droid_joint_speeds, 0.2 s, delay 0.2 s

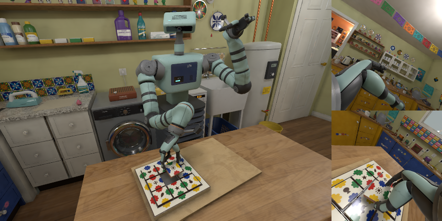R joints 35 11 -1 94 28 -141 134, 535 -311 73, 20 4 -98, 16 -99 -1, 31, tips 13 9 104, 12 68 105, 6 37 53. L joints 68 12 -5 126 55 -100 124, 453 3 548, 32 -94 -10, -91 -28 -30, 81, tips 13 10 103, 18 -89 104, 3 -89 105. Torso joints 296. Camera 941 -482 487, -85 34 -40, 39 92 -5

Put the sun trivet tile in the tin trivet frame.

[0.00, 0.02, 0.00, -0.04, -0.03, 0.04, 0.02, 0.81, 0.000, 0.000, 0.000, 0.000, 0.000, 0.000, 0.000, 0.000, 0.000, 0.00, 0.00, 0.00, 0.00, 0.00, 0.00, 0.00, 0.00, 0.000, 0.000, 0.000, 0.000, 0.000, 0.000, 0.000, 0.000, 0.000, 0.000]
